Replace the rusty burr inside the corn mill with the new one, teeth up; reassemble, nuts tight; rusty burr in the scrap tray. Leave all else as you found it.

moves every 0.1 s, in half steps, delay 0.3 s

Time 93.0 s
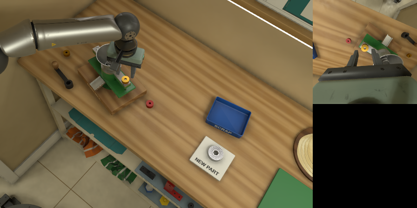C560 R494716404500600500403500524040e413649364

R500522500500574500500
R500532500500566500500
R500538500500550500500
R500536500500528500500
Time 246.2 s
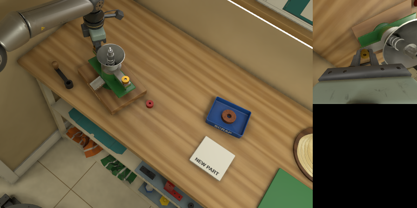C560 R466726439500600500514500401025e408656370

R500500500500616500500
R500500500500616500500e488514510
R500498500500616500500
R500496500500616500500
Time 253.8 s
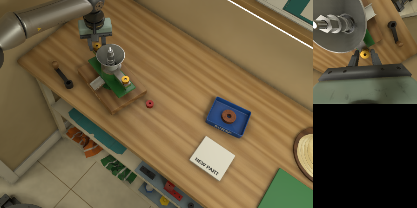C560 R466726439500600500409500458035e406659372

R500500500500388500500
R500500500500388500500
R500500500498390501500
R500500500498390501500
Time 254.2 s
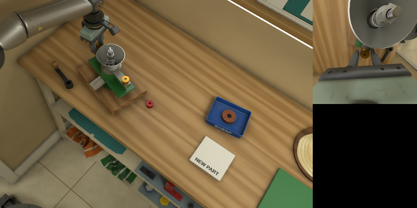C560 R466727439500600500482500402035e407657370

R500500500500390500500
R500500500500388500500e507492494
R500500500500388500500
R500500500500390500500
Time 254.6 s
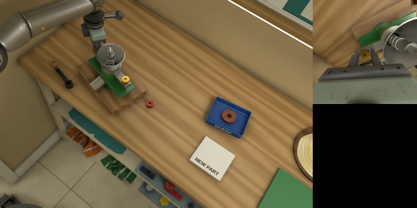C560 R466727439500600500552500415035e410655369

R499500498500390500500
R500500500500390500500
R500500500500388500500e511498495
R500500500500390500500
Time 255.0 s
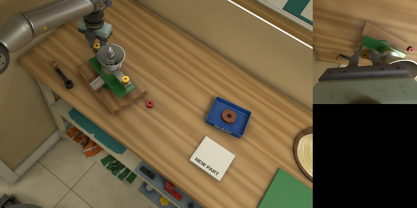C560 R466727439500600500598500483035e412653367

R498500501500390500500
R500500500500388500500
R502500499500388500500
R500500500500390500500
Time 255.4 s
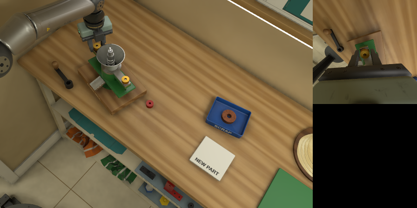C560 R466727439500600500571500570035e415653365

R500498500500390500500
R500498500500390500500
R500500500500390500500e507500496
R500500500500414500465
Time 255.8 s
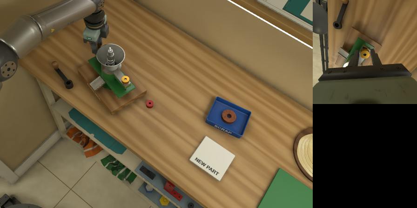C560 R466727439500600500505500600035e419652363

R498500501500458500500
hold
hold
hold
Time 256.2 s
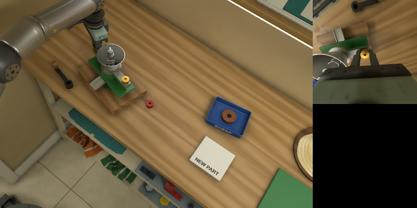C560 R466727439500600500447500585025e420652362

hold
R500500500500548500500
R500500500500594500500
R500500500500610500500
R500500500500612500500
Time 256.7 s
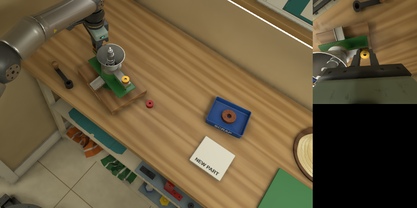C560 R466727439500600500470500595025e420652363

R500500500500610500500
R502500499500610500500
R502500499500612500500
R500500500500612500500
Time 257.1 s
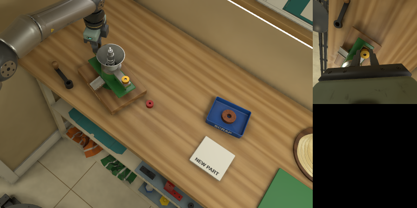C560 R466727439500600500541500591025e417653364

R500500500500610500500e480506512
R500500500500610500500
R500500500500610500500
R502500499500612500500
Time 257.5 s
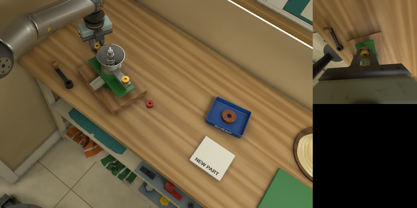C560 R466727439500600501598500519025e414653366

R500500500500612500500
R500500500500610500500
R500500500498610501500
R500500500500612500500
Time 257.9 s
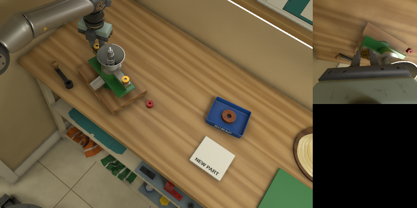C560 R466727439500600501585500447025e411654368

R500500500500610500500
R500500500500610500500e487512512
R500500500500610500500
R500500500500612500500
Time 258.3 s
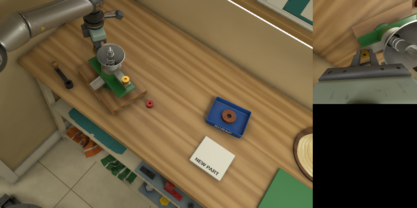C560 R466727439500600500517500402025e409656369

R500500500500612500500
R500500500500610500500
R500500500500610500500
R500500500500610500500
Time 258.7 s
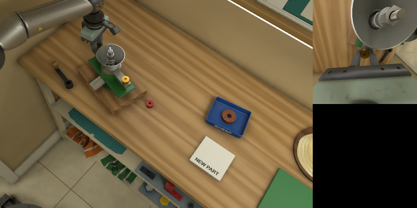C560 R466727439500600500430500429025e406658371

R500500500500612500500
R500500500500604500500e493514510
R500500500500564500500
R500500500500522500500
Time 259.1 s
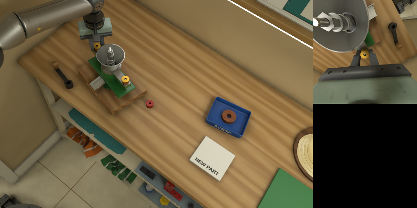C560 R466727439500600500400500505025e405660372

hold
hold
R500500500500500500510
hold
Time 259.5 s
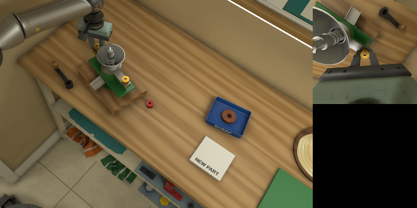C560 R466727439500600500403500523025e404661373

R500500500500492500500
R500500500500452500500
R500500500500410500500
R502500499500394500500
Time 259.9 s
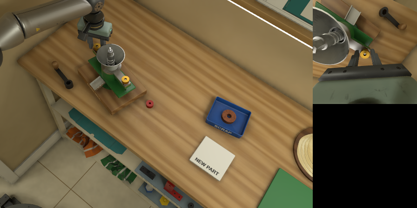C560 R466727439500600500402500521035e404661373

R502500499500390500500
R500500500500388500500
R500500500500390500500e505496496
R500500500500390500500
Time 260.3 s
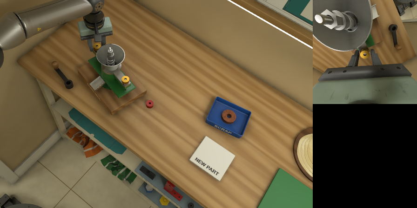C560 R466727439500600500420500440035e406659372

R498500501500388500500
R500498500500388500500
R502500499500390500500
R502500499500390500500
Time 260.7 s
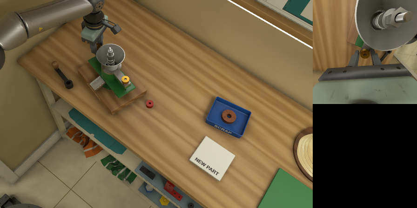C560 R466727439500600500482500402035e407657370

R500500500500390500500
R500500500500390500500
R500500500500390500500e505496496
R500500500499390498500
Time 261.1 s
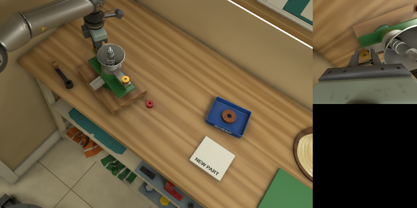C560 R466727439500600500561500421035e410655368

R498500501499388498500
R500500500500388500500
R500500500500390500500
R500500500500390500500
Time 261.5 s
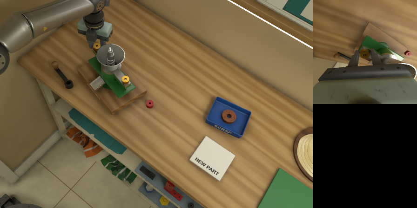C560 R466727439500600500600500505035e412654367

R500500500500390500500
R500500500500390500500
R500500500500390500500
R500500500500390500500
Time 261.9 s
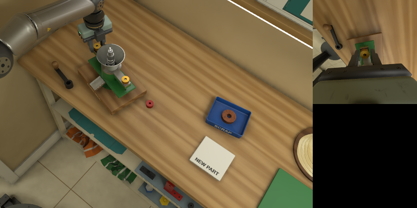C560 R466727439500600500571500570035e416653365

R500500500500388500500e509500495
R500500500500388500500
R498500501500396500465
R500500500500436500500
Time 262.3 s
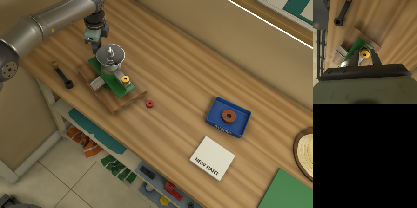C560 R466727439500600500484500599035e419652363

hold
hold
hold
hold
